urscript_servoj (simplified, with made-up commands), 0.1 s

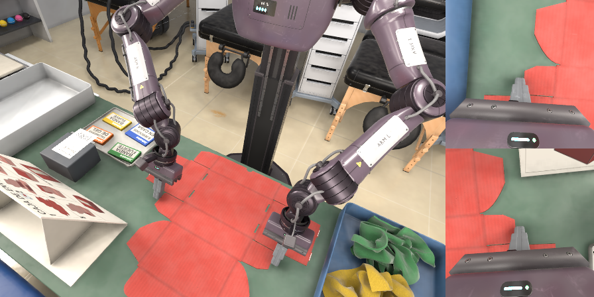R joints 53 35 -82 79 -50 -40 122, 549 -165 795, 35 -5 -94, -11 -99 1, 0. L joints 48 38 -71 71 -47 -32 96, 589 220 795, 35 -3 -94, -10 -99 -1, 0. Torso joints 809. Base. Camera 927 169 1508, -65 -24 -72, -40 91 6
right: servoj([0.9174, 0.6030, -1.4274, 1.3773, -0.8675, -0.6953, 2.1373])
right: rq_move(255)
left: servoj([0.8440, 0.6595, -1.2393, 1.2394, -0.8165, -0.5500, 1.6679])
left: rq_move(255)
set_torso([0.809])
set_base([0.000, 0.000, 0.0000])

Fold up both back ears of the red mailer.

right: servoj([0.9208, 0.6017, -1.4144, 1.3865, -0.8961, -0.6901, 2.1492])
left: servoj([0.8479, 0.6616, -1.2305, 1.2525, -0.8428, -0.5505, 1.6804])
